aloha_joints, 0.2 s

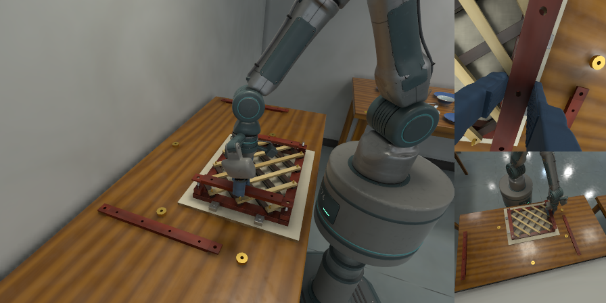R joints -7 22 125 14 30 18, 469 87 97, 5 13 -99, 39 91 14, 29. Torso joints 202. Base. Camera 522 604 576, -3 -83 -56, -100 2 2
[-0.130, 0.391, 2.179, 0.243, 0.515, 0.322, 0.33, 0.202, 0.000, 0.000, 0.000]

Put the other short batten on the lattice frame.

[-0.128, 0.407, 2.178, 0.249, 0.503, 0.305, 0.21, 0.202, 0.000, 0.000, 0.000]
